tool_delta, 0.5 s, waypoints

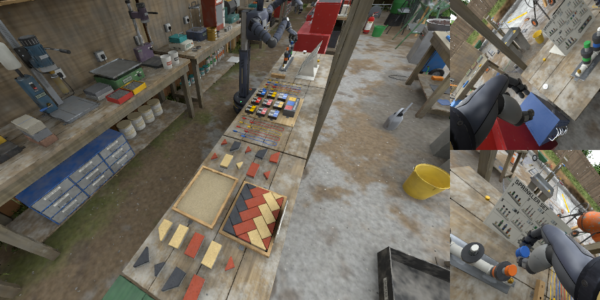R 694 691 2251, 0 100 0, 92 0 -40, 19, tips 15 29 124, 23 63 125, 6 63 125, -10 43 56, -22 42 51. L 863 533 2812, 0 100 1, -68 0 73, 34, tips 15 -22 124, 24 -71 125, 6 -71 125, -10 -40 66, -21 -39 59. Base. Camera 959, -4 72 69, 100 5 0

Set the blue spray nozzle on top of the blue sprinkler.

R576480516501499499486t502519494i499492497m499492497r500500500l501499500 L500500500500500500499t500500500i500500500r500500500l500500499 B500500500
